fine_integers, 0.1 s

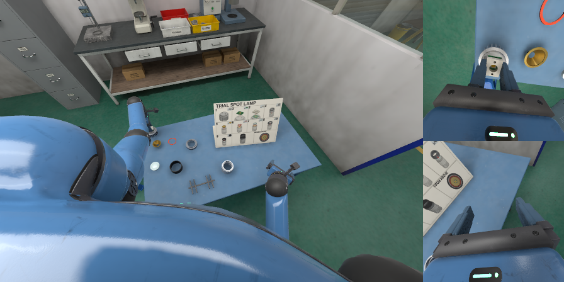R 452 -237 160, 70 -30 -64, -39 -92 0, 94. L 520 607 71, 0 0 -100, -82 -57 0, 32. Base. Camera 95 22 849, 50 16 -85, 31 -95 0
45194,-23661,15960,26525,-5369,12340,9400,51989,60691,7112,-27789,14623,73,3164,0,0,0

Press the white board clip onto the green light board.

45195,-23672,15956,26526,-5370,12340,9400,52049,60693,6901,-27785,14624,73,48,-1,18,0
